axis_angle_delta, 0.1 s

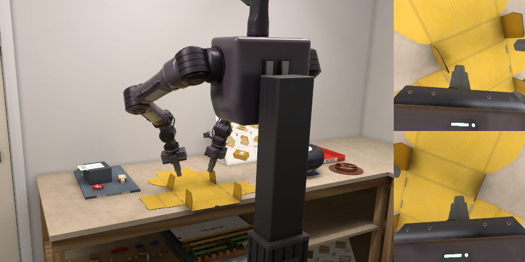R 526 -93 89, 19 19 -96, 40 -91 -10, 0. L 540 64 88, 8 -30 -95, -48 -85 23, 0. Base. Camera -1006 746 664, 87 -44 -22, -44 -90 1

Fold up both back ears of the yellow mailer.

right position: -2.8 1.6 -0.4; rotation: -0.35 -0.34 0.87 9.2; gripper: 4.0
left position: -0.6 -0.4 -0.7; rotation: 0.04 -0.25 -0.97 7.8; gripper: 3.0
